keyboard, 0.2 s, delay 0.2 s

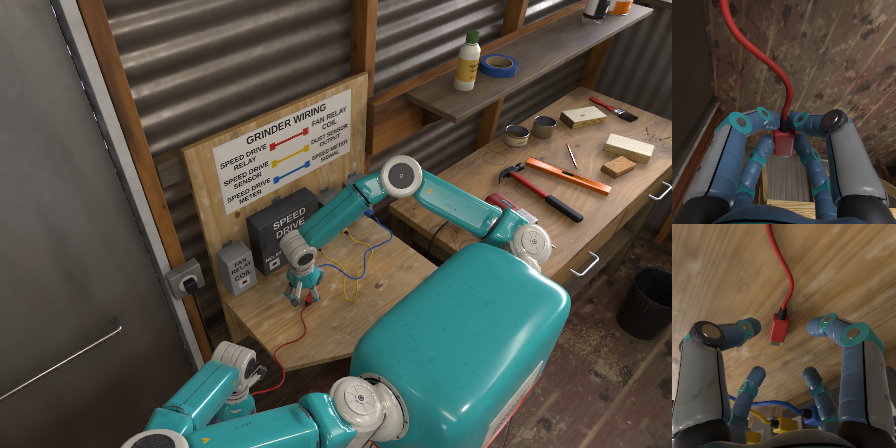R -87 1035 844, 3 97 22, -60 -16 79, 58, tips 0 -36 123, 36 0 123, 0 36 123, -35 0 123. L -225 1042 461, -11 98 -19, 97 15 19, 20, tips 0 13 122, 12 0 122, 0 -20 122, -20 0 122. Base. Camera 1964, 0 68 73, 100 1 0

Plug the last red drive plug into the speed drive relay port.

R> d1 f15 w1 e5 x1 L> x15 index 1 1 1
